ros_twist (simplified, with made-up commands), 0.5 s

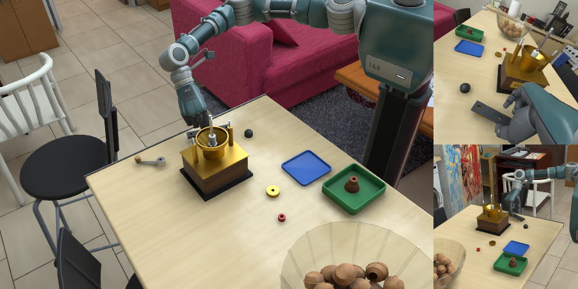R 478 -322 49, -22 11 -97, 46 89 0, 21, tips 15 21 125, 15 71 125, 7 44 74, -10 40 66, -21 39 60. Camera 1013 424 796, -45 -59 -67, -76 65 -7

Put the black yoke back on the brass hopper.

twist: {linear: {x: 0.000, y: 0.001, z: -0.042}, angular: {x: 0.00, y: 0.00, z: 0.00}}
gripper: {position: 0.021}
thumb: {thumb_x: 0.000, thumb_y: 0.000, thumb_z: 0.000}
index: {index_x: 0.000, index_y: 0.000, index_z: 0.000}
middle: {middle_x: 0.000, middle_y: 0.000, middle_z: 0.000}
ring: {ring_x: 0.000, ring_y: 0.000, ring_z: 0.000}
little: {little_x: 0.000, little_y: 0.000, little_z: 0.000}
